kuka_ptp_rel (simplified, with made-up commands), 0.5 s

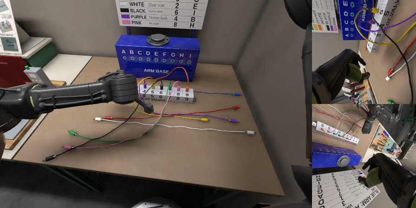R joints 124 14 -77 28 105 -96 -120, 634 -162 475, 80 -2 -60, -39 75 -54, 15, tips 15 26 124, 15 68 125, 6 44 74, -10 40 66, -21 39 60. L joints 84 23 -88 112 31 -111 46, 504 117 118, 21 66 -72, -96 29 0, 14, tips 15 -26 125, 15 -68 126, 6 -43 74, -10 -40 66, -22 -39 60. Torso joints 389. Base. Head -8 49. Camera 101 -12 505, 65 -9 -75, -14 -99 0

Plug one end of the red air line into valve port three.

R: GRIP(14.1)
L: PTP_REL {A1 -7.61, A2 9.45, A3 7.59, A4 5.47, A5 3.65, A6 7.99, A7 7.71}
L: GRIP(14.1)
